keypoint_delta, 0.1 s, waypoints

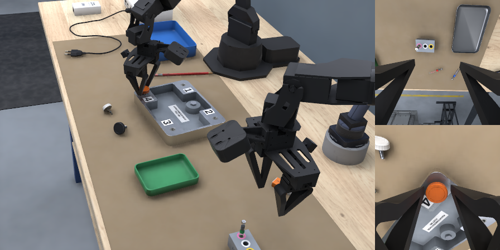R -79 653 1072, 1 100 0, 36 -1 93, 39. L 157 522 549, -2 100 -5, 34 -3 -94, 66. Camera 1552, 3 58 81, 100 -5 0

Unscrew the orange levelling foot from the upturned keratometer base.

R501500500488500505511500493 L499501500502500500502500500
